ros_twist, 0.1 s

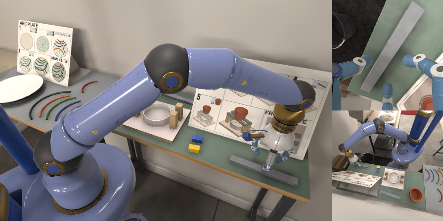R 590 -202 53, -1 -1 -100, 84 54 -1, 56, tips 0 -36 146, 31 18 146, -31 18 146. Base. Camera 131 -397 606, 36 67 -65, 87 -49 -3

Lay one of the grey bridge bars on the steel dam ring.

twist: {linear: {x: 0.011, y: -0.002, z: -0.037}, angular: {x: 0.00, y: 0.00, z: 0.00}}
gripper: {position: 0.056}
thumb: {thumb_x: 0.000, thumb_y: 0.000, thumb_z: 0.000}
index: {index_x: 0.000, index_y: 0.000, index_z: 0.000}
middle: {middle_x: 0.000, middle_y: 0.000, middle_z: 0.000}
cmd_vel: {linear: {x: 0.000, y: 0.000}, angular: {z: 0.00}}
